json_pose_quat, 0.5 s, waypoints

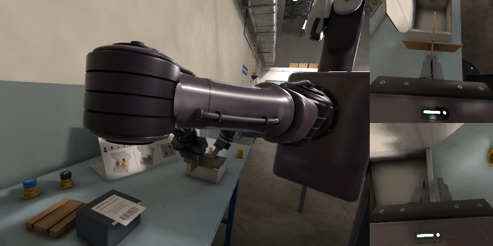R 504 -153 56, 38 14 -91, 35 -94 0, 28. L 396 115 140, 23 -63 -74, -94 -34 0, 2. Base. Camera -32 621 391, 69 -70 -18, -70 -71 8
{"right": {"position": [0.504, -0.153, 0.056], "rotation": [0.037, -0.963, -0.175, -0.203], "gripper": 0.028}, "left": {"position": [0.396, 0.115, 0.140], "rotation": [0.207, 0.763, -0.537, 0.294], "gripper": 0.002}, "base": [0.000, 0.000, 0.000]}

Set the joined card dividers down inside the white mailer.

{"right": {"position": [0.497, -0.156, 0.104]}, "left": {"gripper": 0.000}}
